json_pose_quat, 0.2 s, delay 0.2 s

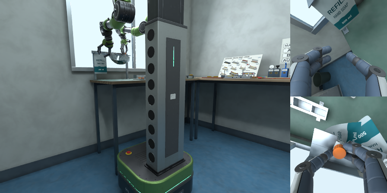R 661 -143 1106, 0 1 -100, -44 90 1, 18, tips 0 -18 145, 12 18 146, -12 17 146. L 465 182 1046, 73 15 -66, -39 -70 -59, 32, tips 0 25 146, 12 -24 147, -12 -24 147. Base. Camera -779 665 864, 79 -59 -15, -60 -80 -1
{"right": {"position": [0.661, -0.143, 1.106], "rotation": [0.001, -0.225, 0.974, 0.004], "gripper": 0.018, "thumb": [0.000, -0.018, 0.145], "index": [0.012, 0.018, 0.146], "middle": [-0.012, 0.017, 0.146]}, "left": {"position": [0.465, 0.182, 1.046], "rotation": [0.218, -0.854, 0.319, -0.347], "gripper": 0.032, "thumb": [0.000, 0.025, 0.146], "index": [0.012, -0.024, 0.147], "middle": [-0.012, -0.024, 0.147]}, "base": [0.000, 0.000, 0.000]}

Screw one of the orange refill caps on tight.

{"right": {"position": [0.662, -0.143, 1.107], "rotation": [0.000, 0.077, 0.997, -0.001], "gripper": 0.003, "thumb": [0.000, -0.011, 0.143], "index": [0.012, 0.013, 0.145], "middle": [-0.012, 0.012, 0.145]}, "left": {"position": [0.465, 0.183, 1.046], "gripper": 0.031, "index": [0.012, -0.023, 0.146]}}
